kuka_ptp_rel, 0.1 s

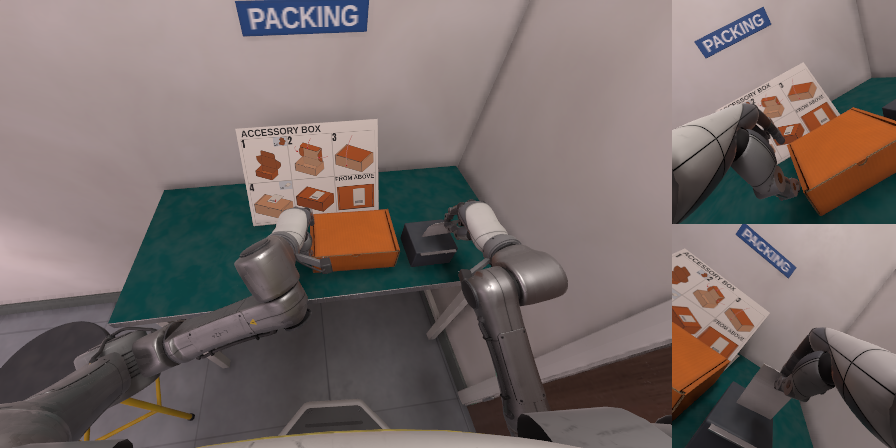R joints -9 16 -5 138 5 -55 12, 531 -302 181, 58 5 -81, 81 7 59, 0, tips 18 47 133, 18 58 135, 7 48 68, -11 46 60. L joints 25 26 -60 132 -16 -90 72, 515 36 170, 34 -19 -92, -94 2 -35, 39, tips 12 -13 134, 16 -89 135, 7 -47 80, -11 -44 71. Torso joints 800. Base. Head -3 50. Camera 130 -5 674, 64 -3 -77, -5 -100 0

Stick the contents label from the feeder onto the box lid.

R: PTP_REL {A1 0.65, A2 -1.05, A3 -0.72, A4 0.38, A5 -1.38, A6 0.18, A7 -0.05}
L: GRIP(38.6)
